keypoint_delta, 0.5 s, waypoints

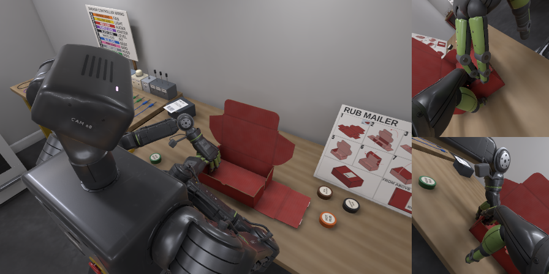R -87 719 638, 7 97 23, 26 -24 94, 96, tips 15 -12 123, 21 106 124, 4 108 125, -12 107 122, -28 104 102. L -35 775 729, 2 100 3, -80 0 60, 10, tips 15 -34 124, 21 -59 125, 4 -59 125, -12 -60 121, -27 -60 109. Base. Camera 797, -4 64 77, 100 6 0

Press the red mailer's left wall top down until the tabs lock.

R503512505497495491494513481t500500500i500500500m501489503r500501500 L503501500503499498495499503t501498499i500500500m500500500r500501500l500500500 B500500500
